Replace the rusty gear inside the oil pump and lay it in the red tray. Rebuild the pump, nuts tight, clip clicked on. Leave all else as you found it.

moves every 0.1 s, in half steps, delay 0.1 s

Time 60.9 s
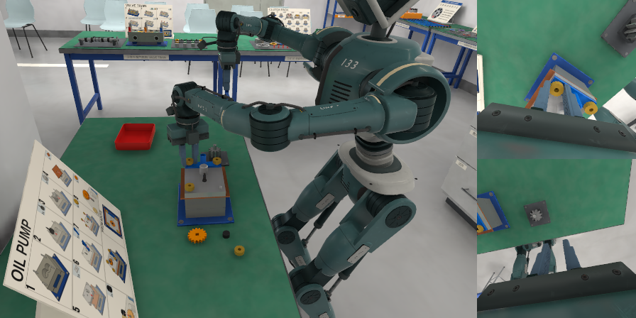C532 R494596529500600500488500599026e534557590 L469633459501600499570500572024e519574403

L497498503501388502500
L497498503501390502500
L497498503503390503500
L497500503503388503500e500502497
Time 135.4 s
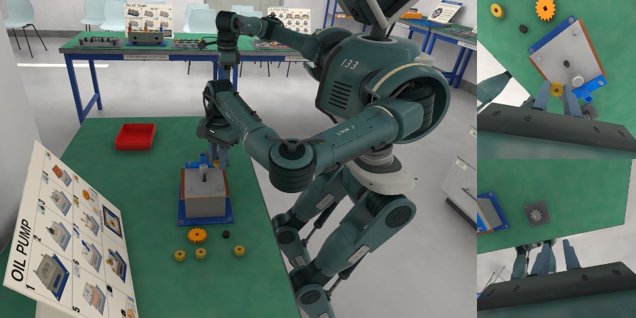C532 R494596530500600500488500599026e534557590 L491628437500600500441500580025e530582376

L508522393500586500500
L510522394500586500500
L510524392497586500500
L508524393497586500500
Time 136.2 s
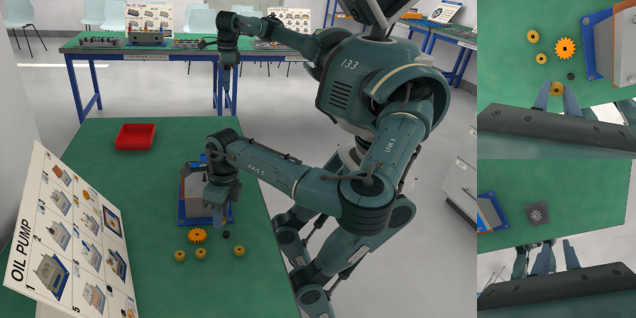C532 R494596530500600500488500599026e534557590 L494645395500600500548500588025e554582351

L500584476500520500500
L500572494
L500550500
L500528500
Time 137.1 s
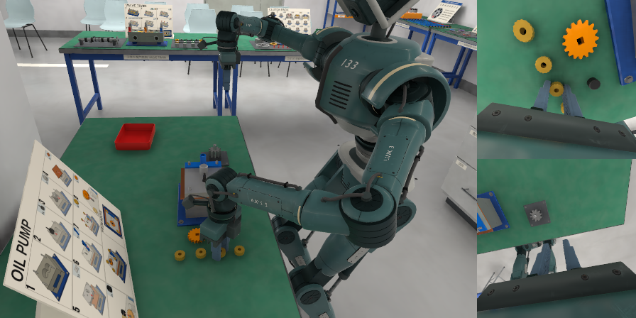C532 R494596530500600500488500599026e534557590 L494659394500600500553500585027e555588352

hold
hold
L500498500
L500486500501500502500
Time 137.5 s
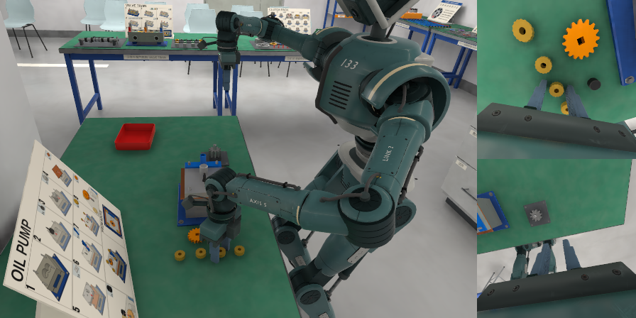C532 R494596530500600500488500599026e534557590 L494659394500600500553500585038e555588352

L500468500
L498442504501502502500
L496422514500506500500
L490414535500516500500
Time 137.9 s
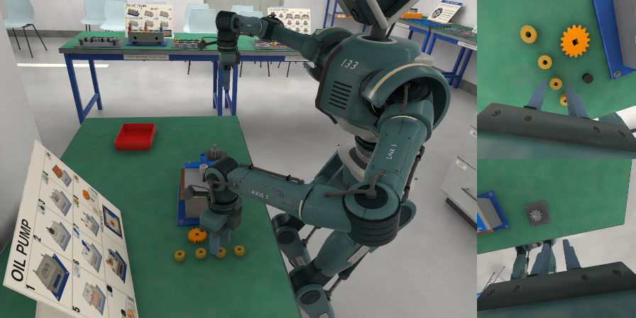C532 R494596530500600500488500599026e534557590 L494648395499600500555500584038e555584351

L487420559499526498500
L481430574499532498500e446478533
L478438582500538500500e440476541
L476442586500540500500
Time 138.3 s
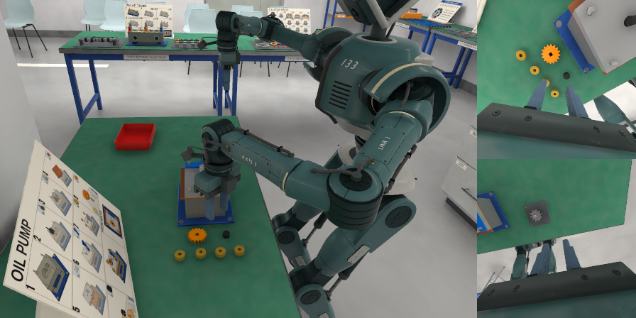C532 R494597530500600500488500599026e534557590 L490630412499600500575500566038e545579357

L478444585500538500500
L478442588500538500500
L478444588500540500500
L478446588500540500500
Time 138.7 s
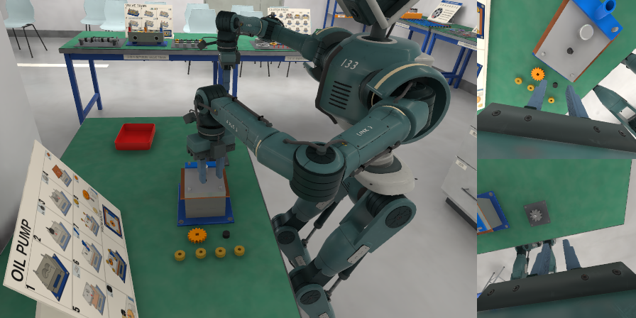C532 R494596530500600500488500599026e534557590 L485618431500600500591500541038e532575370

L476450586500540500500
L478468582500536500500
L482494571498532501500
L486532551498524501500e484506540
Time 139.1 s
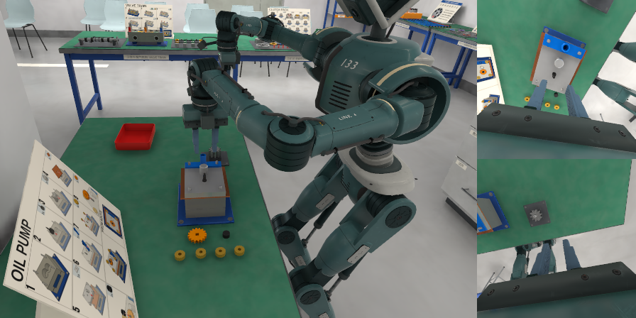C532 R494596530500600500488500599026e534557590 L481613446500600500598500518038e523571385

L491564529500512500500e496522520
L496584511500506500500
L500586503501502502500
L500566500
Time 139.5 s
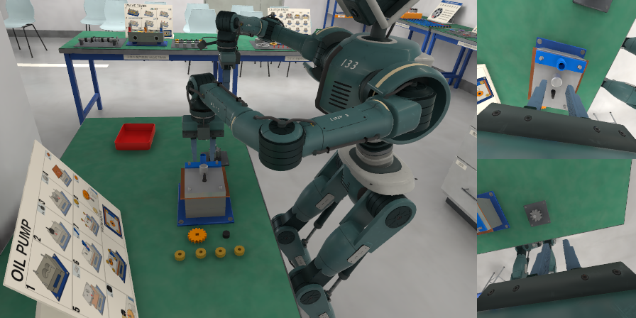C532 R494596530500600500488500599026e534557590 L480629450500600500599500512038e523578389

L499542498
L500518500
hold
hold
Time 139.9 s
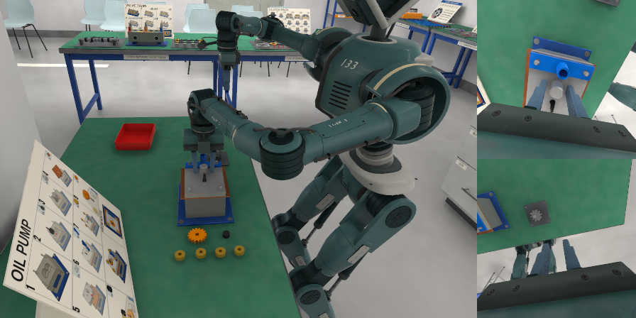C532 R494596530500600500488500599026e534557590 L480634450500600500599500512038e524581388

hold
L500498500500500500462
hold
L500500500
hold
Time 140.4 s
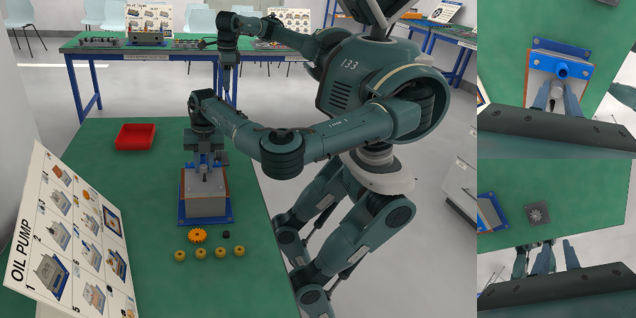C532 R494596530500600500488500599026e534557590 L480634450500600500599500512023e524581388

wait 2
L500496500
L500488500
L500476500
L500462500
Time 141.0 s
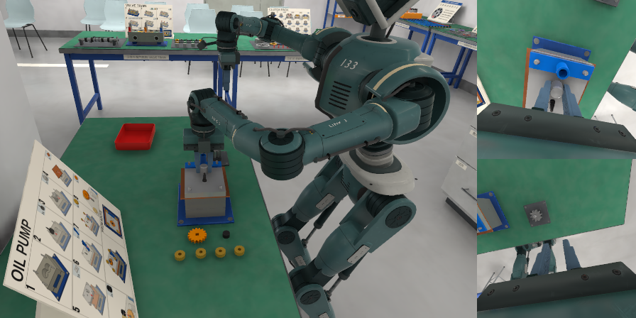C532 R494596530500600500488500599026e534557590 L480632450500600500599500512023e524580388

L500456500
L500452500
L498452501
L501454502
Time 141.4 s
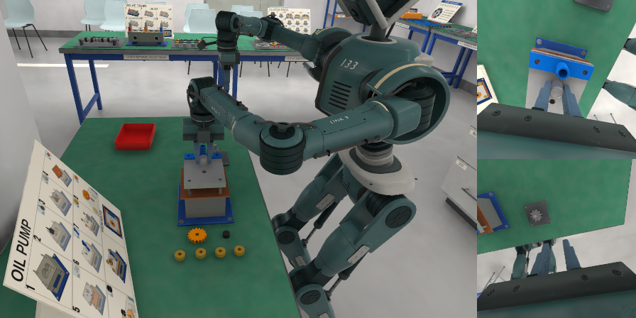C532 R494596530500600500488500599026e534557590 L480624450500600500599500512023e523576388

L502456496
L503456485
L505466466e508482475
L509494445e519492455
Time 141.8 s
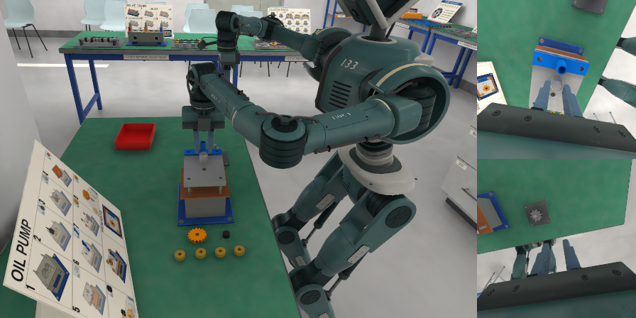C532 R494596530500600500488500599026e534557590 L481615447499600500599501512022e523572385

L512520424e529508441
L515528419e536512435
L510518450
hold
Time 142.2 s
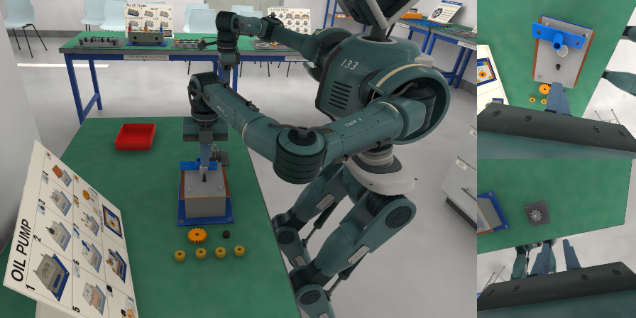C532 R494596529500600500488500599026e534557590 L483619432500600500599500512000e530573374

hold
L495504515513500502532
L489508533529502507500
L480514557550504510500
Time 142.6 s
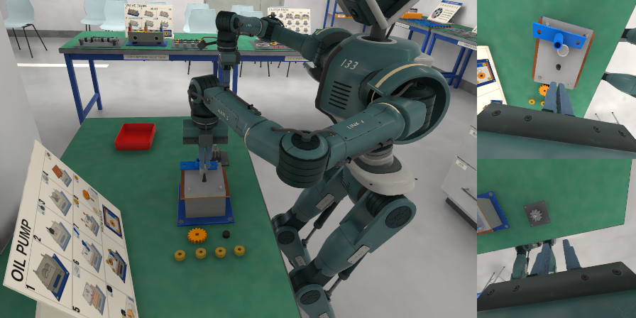C532 R494596530500600500488500599026e534557590 L481620437497599515599502511017e531576372

L474514575563504512500
L477512562556502510500
L484508543541502507500
L491504523522500505500
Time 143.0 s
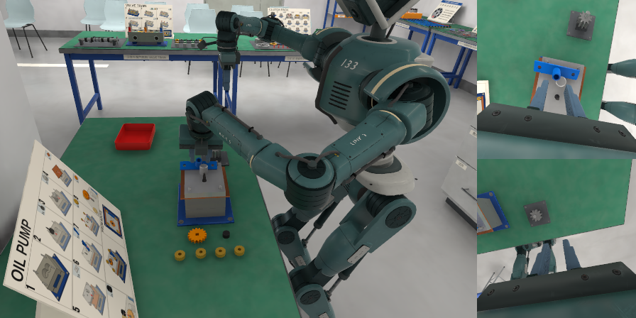C532 R494596530500600500488500599026e534557590 L477623449492587549599504510032e535587371

hold
L500498500500500500500
L500500500
hold
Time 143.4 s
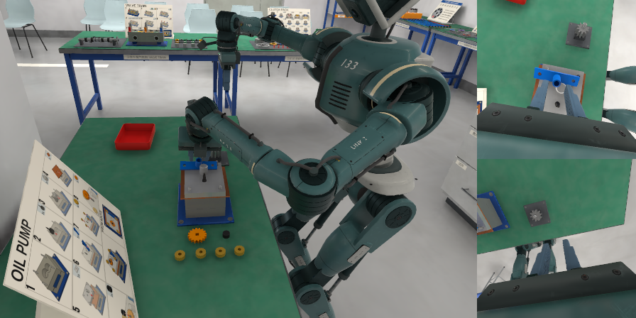C532 R494596530500600500488500599026e534557590 L477623450491586550599504510032e535587371

L500510506
L499518511
L499524514
L499522511
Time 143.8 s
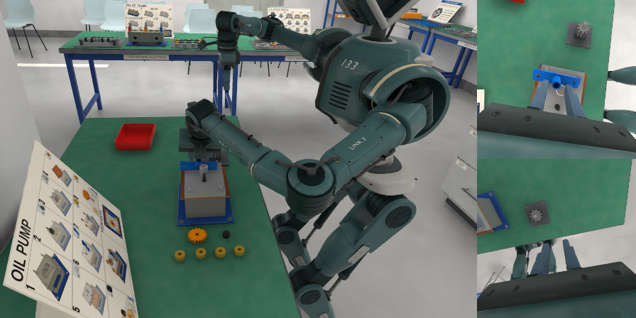C532 R494596530500600500488500599026e534557590 L477627452492586550599504510032e535589372

L500512506
hold
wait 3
L499500498
L497500497
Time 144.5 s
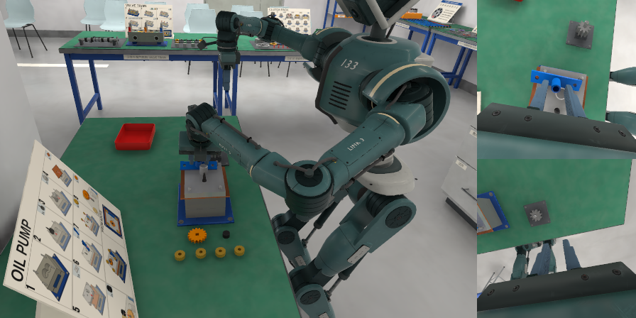C532 R494596530500600500488500599026e534557590 L476627452492586550599504510032e535590373

hold
hold
hold
L500500500500500500468
hold
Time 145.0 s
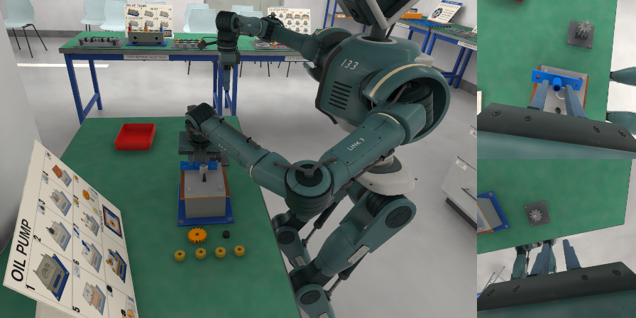C532 R494596530500600500488500599026e534557590 L476627452492586550599504510028e535590373

hold
hold
hold
hold
L500494500
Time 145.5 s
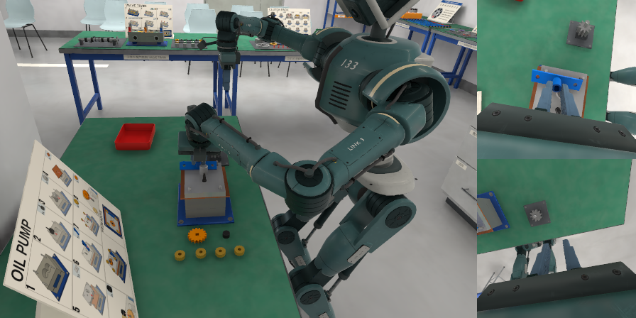C532 R494596530500600500488500599026e534557590 L476627452492586550599504510017e535590373

L501484502
L501472502
L500464500
L497466508497500500500
